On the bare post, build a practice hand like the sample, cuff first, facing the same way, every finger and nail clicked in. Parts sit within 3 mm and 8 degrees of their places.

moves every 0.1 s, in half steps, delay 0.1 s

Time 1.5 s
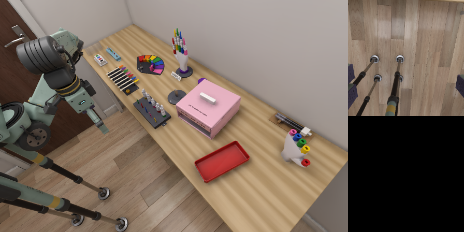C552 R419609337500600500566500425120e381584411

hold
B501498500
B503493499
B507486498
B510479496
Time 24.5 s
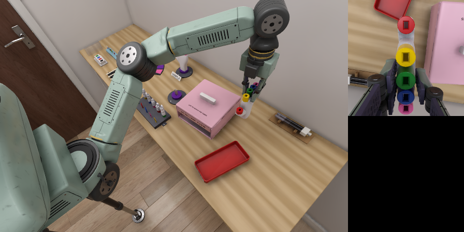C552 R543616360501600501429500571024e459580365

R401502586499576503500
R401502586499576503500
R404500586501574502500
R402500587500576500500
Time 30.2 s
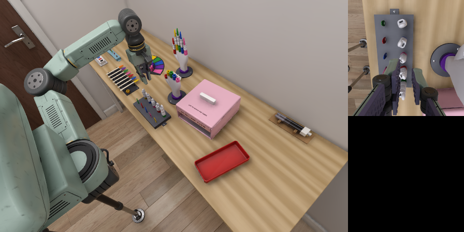C552 R444632407496600497579505562015e371593365

R445604479e451514463
R472594490
R492570496498500501500
R497542499
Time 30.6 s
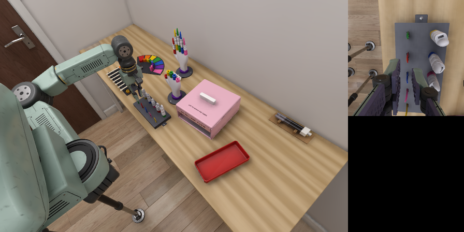C552 R432652402494600495579508561015e359598357

R500518500
hold
hold
hold
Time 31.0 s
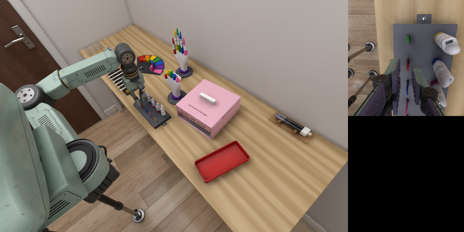C552 R431658402494600495578508562015e359601358

R500502500
R499508498
R499524498
R500536500
R500536500
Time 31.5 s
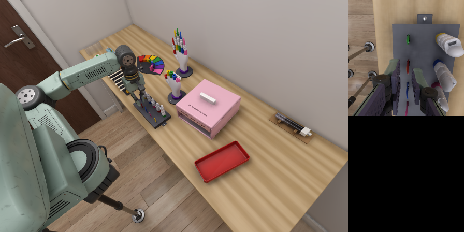C552 R431661402494600495578508562015e358602358

R502526499
R500514500
R500504500
hold
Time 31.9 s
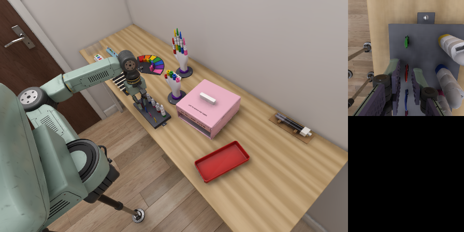C552 R431666402494600495578508562015e358605359

R500498500500500500485
hold
R500500500
hold
hold
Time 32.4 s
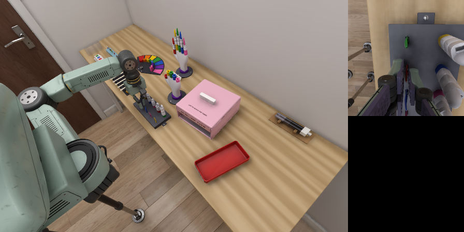C552 R431665402494600495578508562003e358605359

hold
hold
hold
R500484500
